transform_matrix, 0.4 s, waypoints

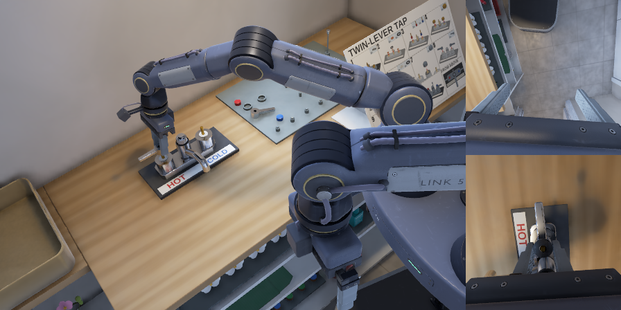R 577 -537 110, 15 4 -99, 27 -96 0, 29. L 427 127 382, 0 0 -100, 0 100 0, 110. Base. Camera 591 428 974, -15 -69 -71, -93 35 -14
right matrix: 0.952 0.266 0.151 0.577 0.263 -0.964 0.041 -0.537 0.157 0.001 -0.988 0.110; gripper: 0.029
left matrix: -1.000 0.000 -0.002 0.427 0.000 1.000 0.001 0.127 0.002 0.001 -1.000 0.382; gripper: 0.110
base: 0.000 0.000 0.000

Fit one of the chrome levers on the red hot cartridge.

right matrix: 0.954 0.257 0.154 0.577 0.254 -0.966 0.039 -0.538 0.159 0.002 -0.987 0.095; gripper: 0.020
left matrix: -1.000 0.000 -0.001 0.427 0.000 1.000 0.000 0.127 0.001 0.000 -1.000 0.382
base: 0.000 0.000 0.001
